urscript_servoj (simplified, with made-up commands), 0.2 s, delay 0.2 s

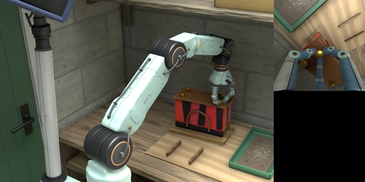R joints 9 42 60 1 72 -126, 623 -101 203, 0 1 -100, -44 90 0, 21, tips 0 -19 146, 17 9 145, -15 10 145. Torso joints 308. Base. Camera -788 -693 990, 73 53 -44, 57 -82 -5
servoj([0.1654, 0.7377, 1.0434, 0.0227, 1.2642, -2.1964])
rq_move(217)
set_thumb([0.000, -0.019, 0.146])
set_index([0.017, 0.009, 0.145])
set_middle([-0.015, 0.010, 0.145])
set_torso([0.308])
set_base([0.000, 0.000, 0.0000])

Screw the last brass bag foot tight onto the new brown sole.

servoj([0.1663, 0.7439, 1.0326, 0.0216, 1.2777, -1.2784])
rq_move(244)
set_thumb([0.000, -0.010, 0.142])
set_index([0.007, 0.002, 0.140])
set_middle([-0.005, 0.002, 0.139])
